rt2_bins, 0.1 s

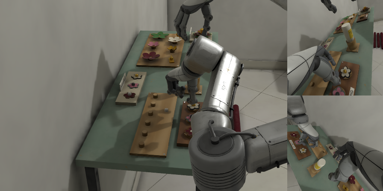R 495 -238 193, 0 0 -100, 92 39 0, 53, tips 13 16 134, 25 86 135, 6 85 136, -11 86 131. L 519 -56 49, -8 -7 -99, -70 72 0, 10, tips 17 -32 122, 18 -70 123, 7 -46 80, -11 -44 71. Camera 488 929 645, 14 -85 -51, -99 -13 -5

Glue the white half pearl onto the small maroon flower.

0 128 128 128 128 128 128 124 128 128 128 128 128 128 128 128 128 128 128 128 141 130 125 128 128 124 230 128 128 128 128 128 128 128 128 128 128 128 128
